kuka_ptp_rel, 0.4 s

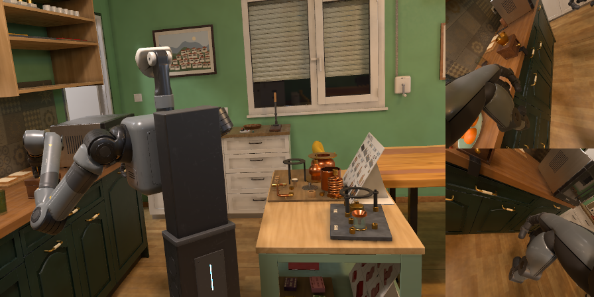R joints 72 30 -76 62 54 -52 50, 759 -66 942, -2 -1 -100, 99 13 -2, 23, tips 17 19 108, 26 74 109, 6 44 75, -13 40 67. L joints 10 38 9 126 39 -97 14, 521 351 1056, 0 0 -100, -100 9 0, 17, tips 17 -23 108, 26 -69 109, 6 -44 75, -13 -40 67. Torso joints 699. Base. Camera -1248 552 1464, 85 -50 -20, -52 -85 -8

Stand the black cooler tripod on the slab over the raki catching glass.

R: PTP_REL {A1 0.03, A2 -0.10, A3 -0.02, A4 -0.17, A5 0.06, A6 0.03, A7 -0.07}
R: GRIP(23.8)
L: PTP_REL {A1 0.04, A2 -0.04, A3 -0.17, A4 -0.04, A5 -0.11, A6 0.05, A7 0.08}
SET_base({forward 122.5, left -11.3, turn_left -10.83})
